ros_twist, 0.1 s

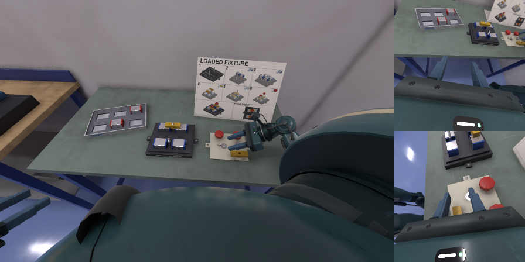R 350 -319 75, 43 68 -59, 85 -52 2, 43. L 358 278 201, 61 -56 -56, -67 -74 0, 54. Base. Head -26 50. Camera 98 -34 569, 58 -28 -76, -44 -90 0

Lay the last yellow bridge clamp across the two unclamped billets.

right_twist: {linear: {x: -0.117, y: -0.095, z: -0.023}, angular: {x: 0.00, y: 0.00, z: 0.00}}
right_gripper: {position: 0.043}
left_twist: {linear: {x: 0.000, y: 0.000, z: 0.000}, angular: {x: 0.00, y: 0.00, z: 0.00}}
left_gripper: {position: 0.054}
cmd_vel: {linear: {x: 0.000, y: 0.000}, angular: {z: 0.00}}
head: {pan: 0.00, tilt: 0.00}
